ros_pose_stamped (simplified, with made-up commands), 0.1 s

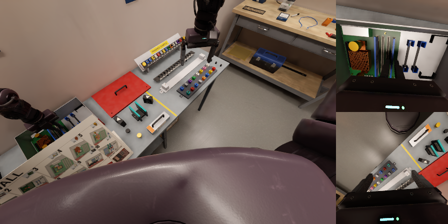R 536 -203 339, 0 0 -100, 0 100 0, 110. L 458 558 57, 0 0 -100, 66 -75 0, 13. Base. Camera 121 -9 669, 48 -8 -87, -17 -99 0
right_pose: {position: {x: 0.5356, y: -0.2031, z: 0.3391}, orientation: {x: 0.000, y: -1.000, z: 0.000, w: 0.001}}
right_gripper: {position: 0.1100}
left_pose: {position: {x: 0.4581, y: 0.5584, z: 0.0570}, orientation: {x: -0.936, y: -0.352, z: -0.001, w: 0.001}}
left_gripper: {position: 0.0135}
base: {forward: 0.0000, left: 0.0000, turn_left: 0.000}

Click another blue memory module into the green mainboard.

right_pose: {position: {x: 0.5359, y: -0.2027, z: 0.3388}, orientation: {x: 0.000, y: -1.000, z: 0.000, w: 0.001}}
left_pose: {position: {x: 0.4584, y: 0.5588, z: 0.0678}, orientation: {x: -0.936, y: -0.352, z: -0.001, w: 0.001}}
base: {forward: 0.0001, left: -0.0001, turn_left: 0.000}
